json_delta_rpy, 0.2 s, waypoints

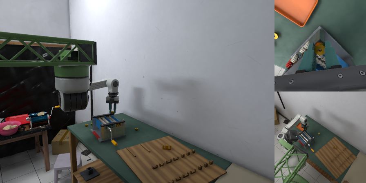R 780 286 134, 0 0 -100, 65 -76 0, 23. Base. Camera -2 -701 569, 72 67 -21, 69 -73 4

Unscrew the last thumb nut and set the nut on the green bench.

{"arm": {"position": {"x": 0.1, "y": 0.2, "z": -0.1}, "rotation": {"roll": 0.0, "pitch": 0.0, "yaw": 11.0}, "grip": 0.00}, "base": {"forward": 0.3, "left": -0.3, "turn_left": 0.0}}
